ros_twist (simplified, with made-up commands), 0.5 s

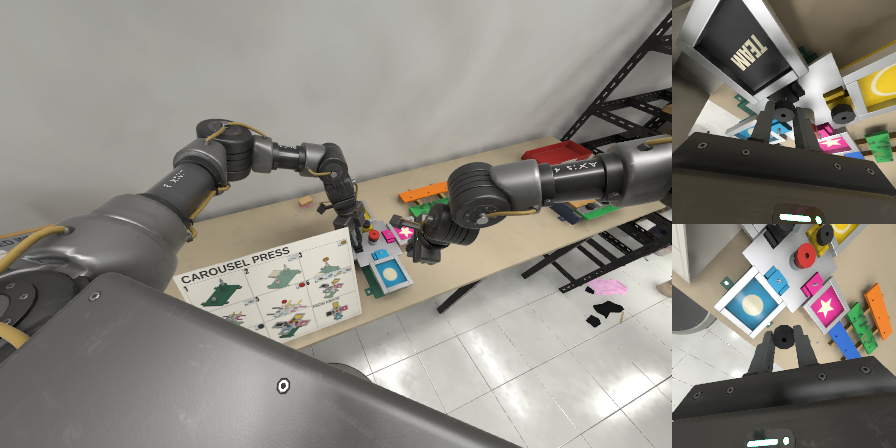R 504 -58 204, 31 14 -94, 92 19 33, 27. L 543 106 115, -6 -33 -94, 98 -18 0, 27. Base. Head 20 52. Camera 121 26 730, 58 21 -78, 34 -94 0

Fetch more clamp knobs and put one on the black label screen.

right_twist: {linear: {x: 0.000, y: 0.000, z: 0.000}, angular: {x: 0.00, y: 0.00, z: 0.00}}
right_gripper: {position: 0.000}
left_twist: {linear: {x: -0.001, y: 0.000, z: -0.006}, angular: {x: 0.00, y: 0.00, z: 0.00}}
left_gripper: {position: 0.000}
cmd_vel: {linear: {x: 0.000, y: 0.000}, angular: {z: 0.000}}
head: {pan: 0.00, tilt: 0.00}
